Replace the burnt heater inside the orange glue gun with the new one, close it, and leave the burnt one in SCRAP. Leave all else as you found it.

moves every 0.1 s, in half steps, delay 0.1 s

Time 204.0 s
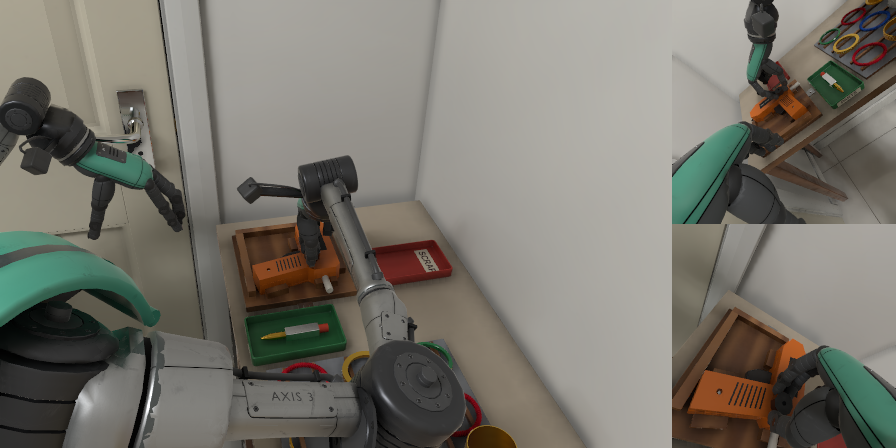C535 R490647437501600499474501596017t516531624i524562625m506564624r490543557l478542551e512609333 L425631428500600500403500474096t515512623i521394624m504394625r487393622l472396602e342640412

R502498504502390504500t499515496i499494498
R502498504502388504500t499513496m500493498
R502498504502394504500t499512497i499495499m500494499
R502496504502412504500t499511497i499496499m500495499
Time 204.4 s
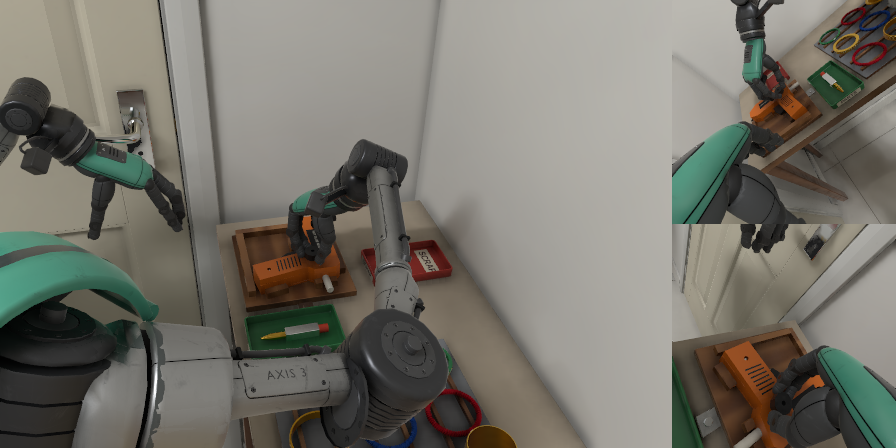C535 R491647438501600500420501560018t516530624i524562625m506564625r490543556l478542551e509608341 L425631428500600500403500474096t515512623i521394624m504394625r487393622l472396602e342640412

R499496503499444503500t499507498i499497499m500497499
R499498503498494501500t499502499i500499499m500499499
R498500501497540499500t499499500i500500499m500501500e519504465
R500500500499580498500t499499500i500501500m500502500
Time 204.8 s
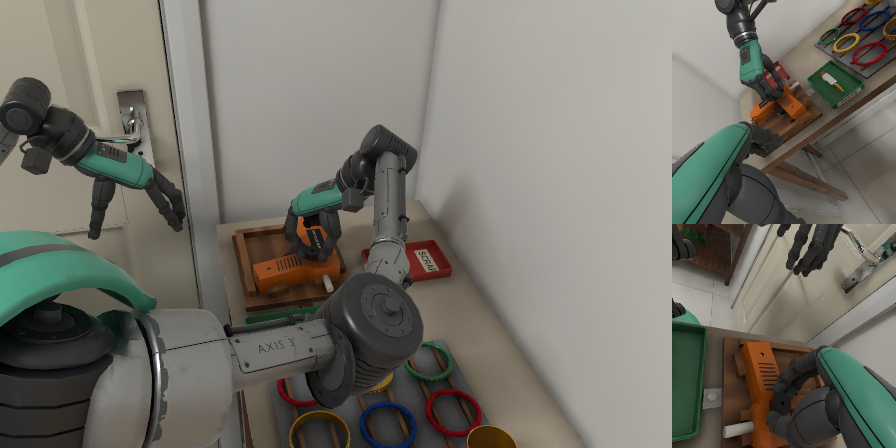C535 R491647438500600500410500543020t516529624i524563625m507565625r490543556l478542551e506606349 L425631428500600500403500474096t515512623i521394624m504394625r487393622l472396602e342640412

R499500498499602498500t499499500i500502500m500502500
R498502496499610498500t500498500i500503501m500503500
R497502499499608498500t500497500i500503500m500503500
R497500499500608500500
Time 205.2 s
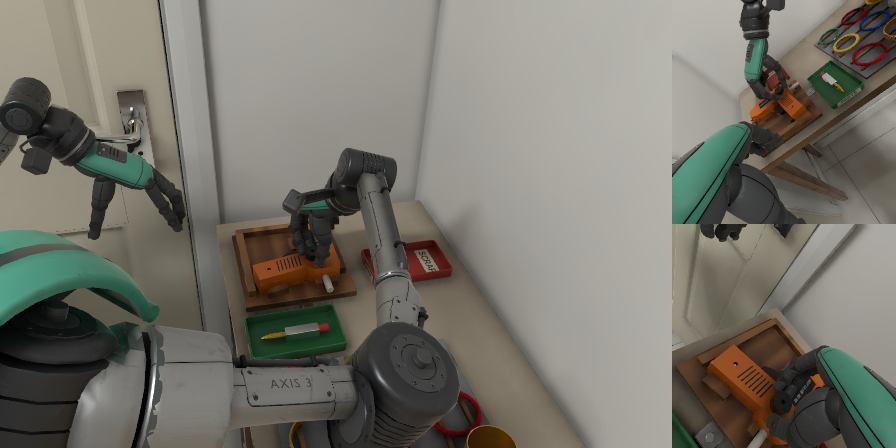C535 R491647438501600499452501588025t515527624i524566625m507567625r490543556l478542551e511608337 L425631428500600500403500474096t515512623i521394624m504394625r487393622l472396602e342640412

R497500499500608500500i500502500r500499502l501498502
R498500501501612497500t500499500i500502500m500501500r500498506l501497503
R499500503500614496500t500499500r500499505l500498506
R499500503498614496500r500499503l500500504
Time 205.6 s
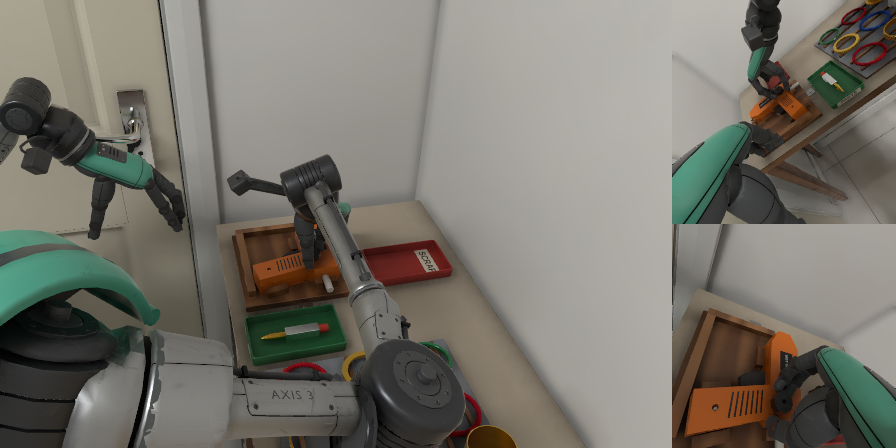C535 R490647438500600500525500597029t515525624i524568625m507569625r490541560l479539553e512609332 L425631428500600500403500474096t515512623i521394624m504394625r487393622l472396602e342640412

R499498503499614498500t500503500i500498500m500497500r500499505l500500505
R498498501499614498500t500505500i500496500m500495500e449514584
R498498501498612496500
R498498501496594497500t500501500i500501500m500499500
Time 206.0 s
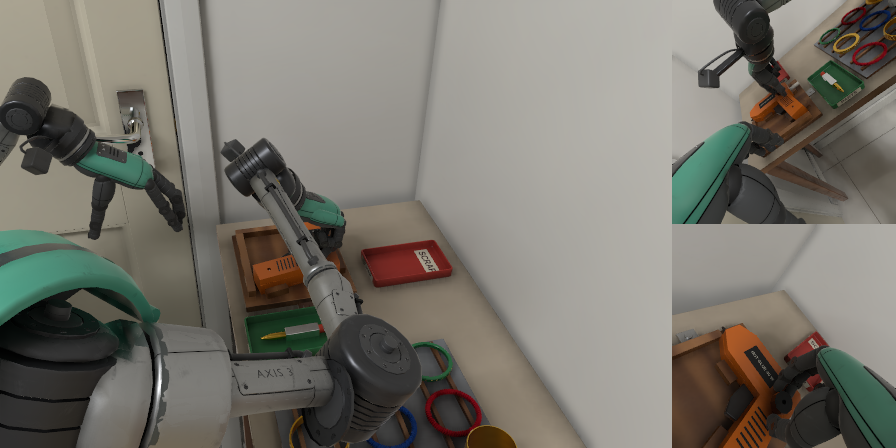C535 R490647438499600501586500551023t515528624i524566625m507566625r490540565l478539559e504614345 L425631428500600500403500474096t515512623i521394624m504394625r487393622l472396602e342640412

R497498499496566497500t501511497i499496499m499495498r500500499l501500499
R499500498497516499500t502524491i498489497m499489495r500500497l501500497
R501500497497468499500t504533485i498483494m499483492
R501500497498426501500t503530487i498487495r500500497e548488446
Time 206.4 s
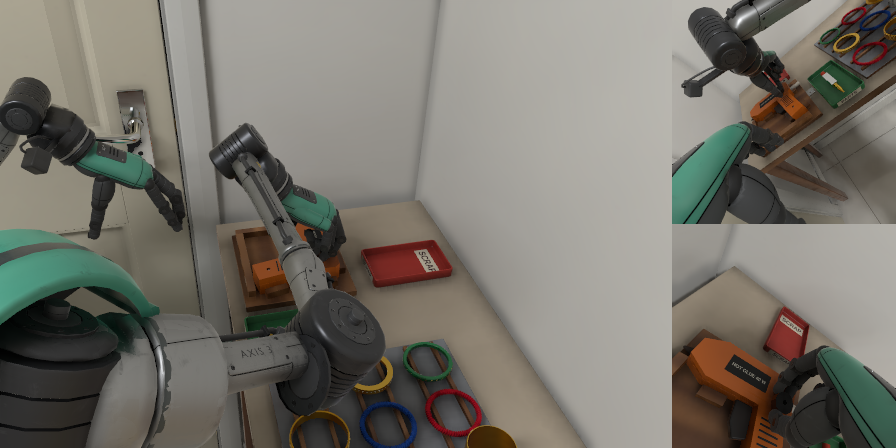C535 R490647438500600500596500527016t516533623i523563624m506565625r490540563l479539557e498615353 L425631428500600500403500474096t515512623i521394624m504394625r487393622l472396602e342640412

R501500497499402503500i498486495m500483493r500500497l501500498
R501500497499390503500t500526489i498488496m500484494l501501498
R501500497500386504500t499524491i498490497m500486495r500500497l500500498
R501500497500386504500t499520493i499492498m499489496r500500497l500500498e543476431
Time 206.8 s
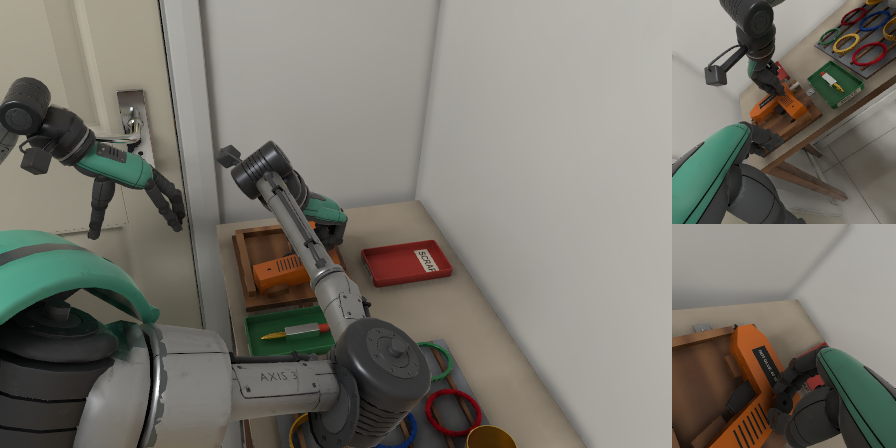C535 R490647438500600499555500583016t517532623i524562624m506564625r490540560l479540555e508612339 L425631428500600500403500474096t515512623i521394624m504394625r487393622l472396602e342640412

R502500499502386504500t498516495i499494499m499491497l500500498
R502500499502388504500t497512496i499496499m500493497r500501498l500501498
R503500501502390504500t496507498i499498500m501496499l500501498
R503500501502390504500t496506499i500499500m501497499r500501499
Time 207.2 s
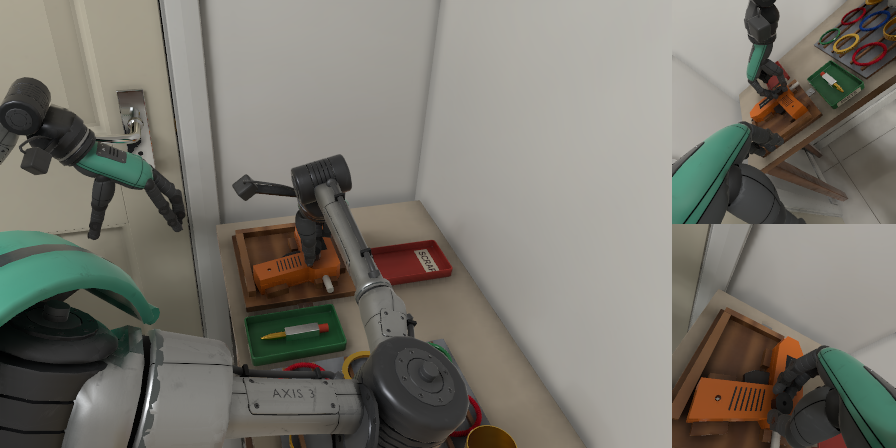C535 R490647437501600499491501600017t517531624i523563625m506564625r490540558l479540552e512608332 L425631428500600500403500474096t515512623i521394624m504394625r487393622l472396602e342640412

R504498503502390504500t497507498m500496499r499501499l500501499
R504498503500390504500t498509497m500495498
R502498504502388504500t498507498m500496499r499501499l500501499
R502498504502402504500t497506498i499499499r500502499
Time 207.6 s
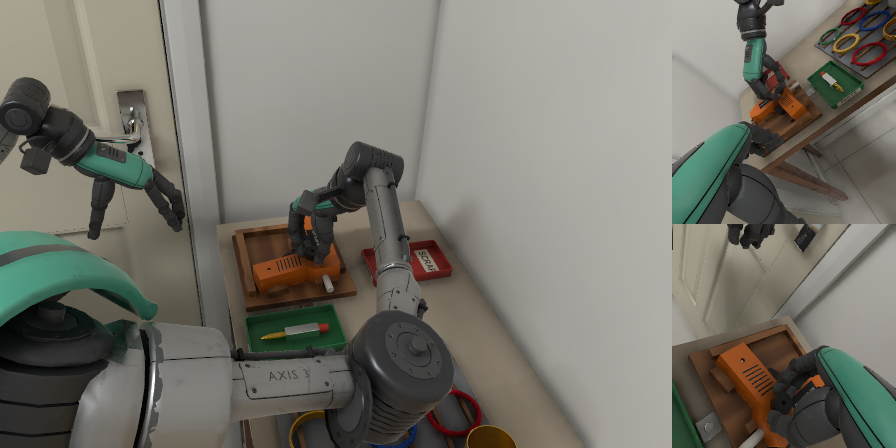C535 R491647437501600500419501559018t516531624i524563625m507565625r490541557l478541551e508607344 L425631428500600500403500474096t515512623i521394624m504394625r487393622l472396602e342640412

R499496503502426504500r500501499
R499496503499474503500t499503499i500499500m500498499
R499498503500522500500t501500500i500500501m500500499r500499501l500500501e512500483
R498502501499566498500t500499500i501501501m500501500
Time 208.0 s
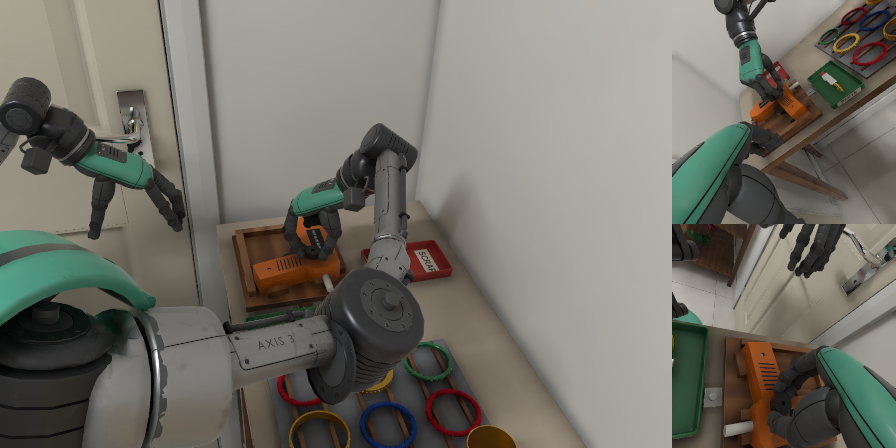C535 R491647438500600500406500534020t516530624i524564625m507565625r490542556l478542551e504605351 L425631428500600500403500474096t515512623i521394624m504394625r487393622l472396602e342640412

R499502498499594498500t500499500i500502500m500502500
R498502496500608500500t499498499i500502499m500503500
R497500499500610500500t500497500i500504500m500504500
R496500500500610500500e510514455
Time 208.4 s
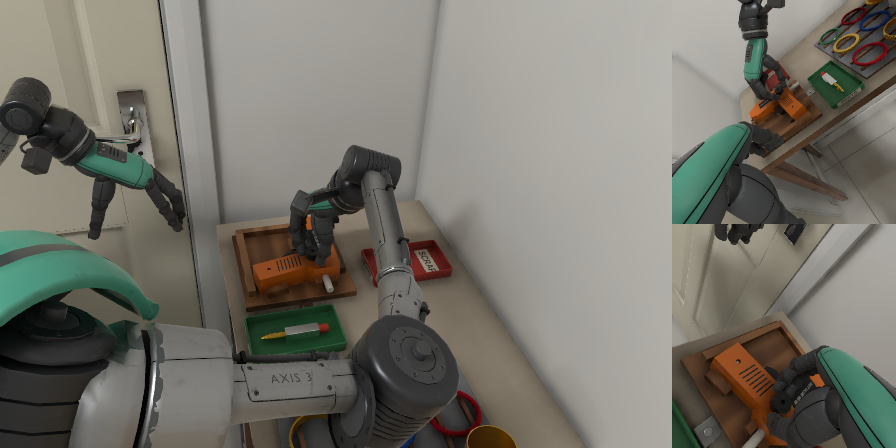C535 R491647438501600500446501584024t516528624i524566625m507568625r490542557l478542552e511607338 L425631428500600500403500474096t515512623i521394624m504394625r487393622l472396602e342640412

R496500500499612498500i500503500r500498503l500500501
R497500499499614498500t499498500r500499506l501497503
R500498500501614497500r500499506l501499503
R499500503501614497500l501498505
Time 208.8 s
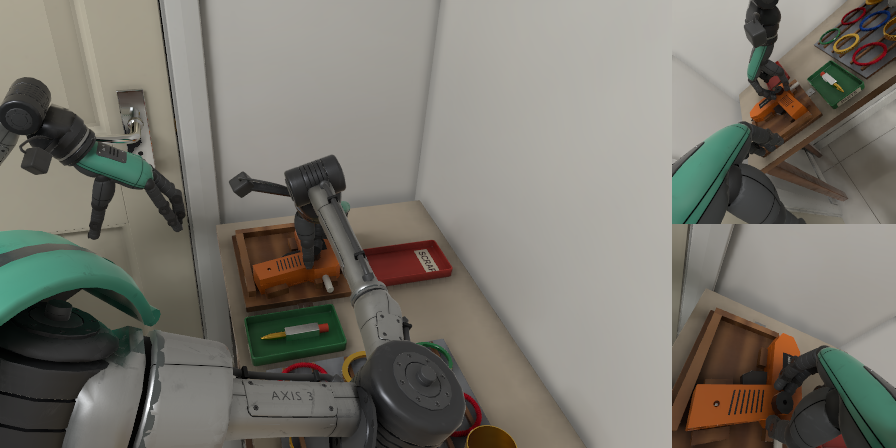C535 R490647437500600500529500596030t515525624i524569625m507570625r490540562l478540554e511611333 L425631428500600500403500474096t515512623i521394624m504394625r487393622l472396602e342640412

R499500503498614496500m499499500r500500504l501499506
R499500503496616497500t500504500i500496500m500495500
R498498501496614497500m500495500l500500502
R497498499498598496500m500495500
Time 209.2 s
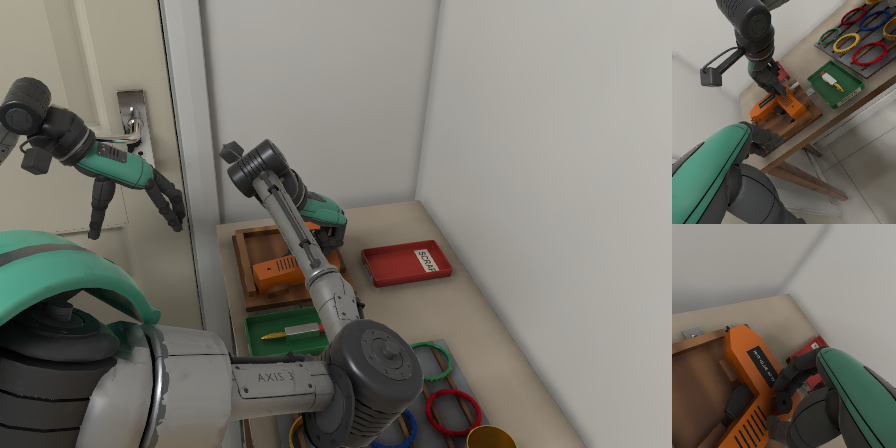C535 R490647438499600501583500556026t515526624i524568625m506567625r490540566l479539560e504614344 L425631428500600500403500474096t515512623i521394624m504394625r487393622l472396602e342640412

R497498499496576497500t500503500i500497500
R499500498497532499500t500506499i499498500m500496499r500500499
R499500498497484499500t502522493i498490497m499489495r500500497l500501498e512494492
R501502497498438501500t504535484i497483494m499481491l501500497
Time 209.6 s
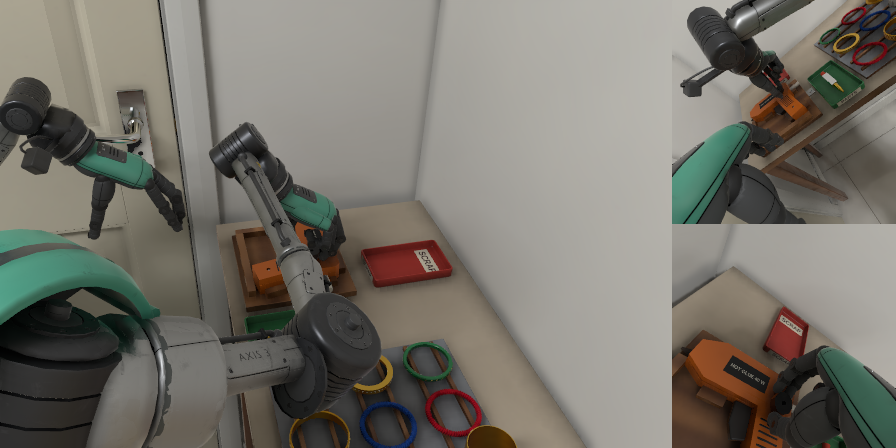C535 R490647438500600501598500519020t515529624i524564625m506565626r490540565l479539559e495616355 L425631428500600500403500474096t515512623i521394624m504394625r487393622l472396602e342640412

R503500496499408503500t503529487i498486495m499484492r500500497l501501497
R503502496499392503500t502522492i499489496m500486494r500500497l501501497e559484419
R501500497499386503500t499520493i499490497m500488496
R499500498499384503500t494519493r500500497l500500498
